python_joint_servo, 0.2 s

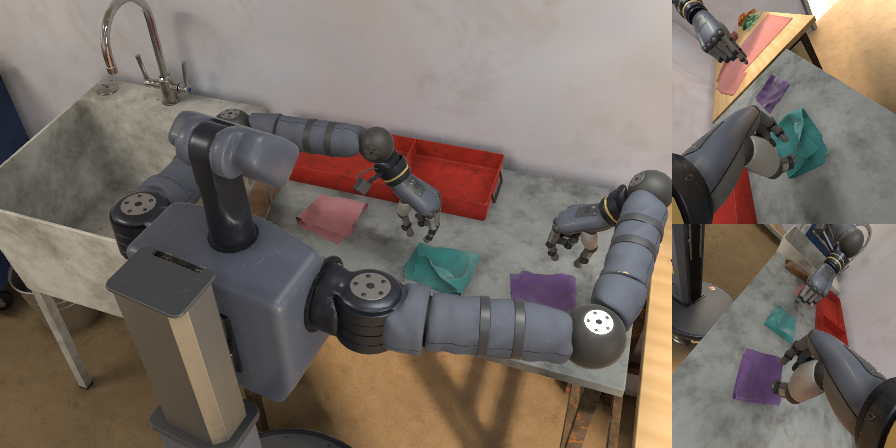R joints 83 75 -73 76 123 -97 -84, 465 -448 152, 0 0 -100, -1 100 0, 15, tips 15 26 124, 15 68 126, 7 44 75, -10 40 66, -22 39 60. L joints 87 10 -88 90 94 -55 -12, 454 -145 102, 0 0 -100, 1 100 0, 12, tips 15 -28 124, 16 -66 125, 7 -43 74, -10 -41 66, -22 -39 59. Torso joints 607. Base. Camera -539 -555 1141, 62 38 -68, 48 -88 -6
right.servo_j([1.445, 1.306, -1.279, 1.334, 2.153, -1.693, -1.469])
right.gripper.move(0.015)
right.move_thumb(0.015, 0.026, 0.124)
right.move_index(0.015, 0.068, 0.126)
right.move_middle(0.007, 0.044, 0.075)
right.move_ring(-0.010, 0.040, 0.066)
right.move_little(-0.022, 0.039, 0.060)
left.servo_j([1.516, 0.172, -1.533, 1.577, 1.641, -0.968, -0.210])
left.gripper.move(0.012)
left.move_thumb(0.015, -0.028, 0.124)
left.move_index(0.016, -0.066, 0.125)
left.move_middle(0.007, -0.043, 0.074)
left.move_ring(-0.010, -0.041, 0.066)
left.move_little(-0.022, -0.039, 0.059)
torso.move(0.607)
base.move(0.000, 0.000, 0.000)

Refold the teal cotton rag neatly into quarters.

right.servo_j([1.445, 1.305, -1.279, 1.330, 2.153, -1.694, -1.472])
right.move_middle(0.007, 0.044, 0.074)
right.move_ring(-0.010, 0.041, 0.066)
right.move_little(-0.021, 0.040, 0.059)
left.servo_j([1.511, 0.203, -1.527, 1.606, 1.647, -0.974, -0.213])
left.gripper.move(0.014)
left.move_thumb(0.015, -0.026, 0.124)
left.move_index(0.015, -0.067, 0.125)
left.move_middle(0.006, -0.043, 0.074)
left.move_ring(-0.010, -0.041, 0.065)
left.move_little(-0.021, -0.039, 0.059)
